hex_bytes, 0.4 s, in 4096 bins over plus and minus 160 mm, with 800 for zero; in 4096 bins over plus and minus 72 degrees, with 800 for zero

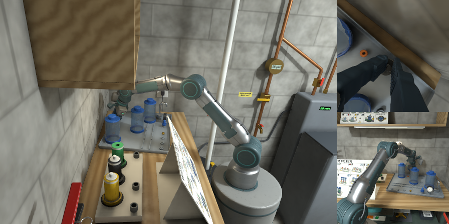R -289 660 1233, -40 90 17, -33 -31 89, 12. Base. Camera 720, 3 42 91, 100 -7 0

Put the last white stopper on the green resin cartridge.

94094544E800800800E56800800800
